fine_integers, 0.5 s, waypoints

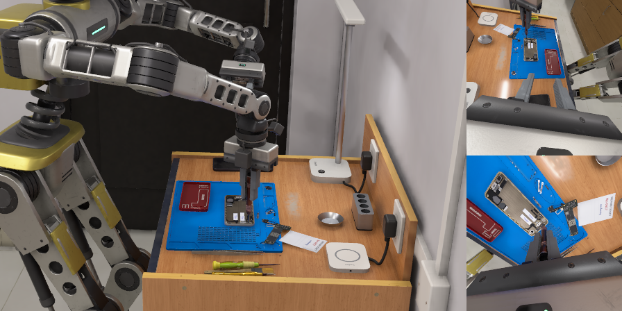R 488 -70 84, 0 0 -100, 96 -28 0, 11. L 380 235 184, 0 -80 -60, -100 0 0, 40. Base. Camera 797 -1607 825, -20 90 -38, 97 23 3
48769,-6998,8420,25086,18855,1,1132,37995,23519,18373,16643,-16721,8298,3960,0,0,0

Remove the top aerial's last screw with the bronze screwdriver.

48774,-7000,8422,31266,2819,-17,0,37979,23520,18382,16624,-16723,8286,3960,-2,-1,0
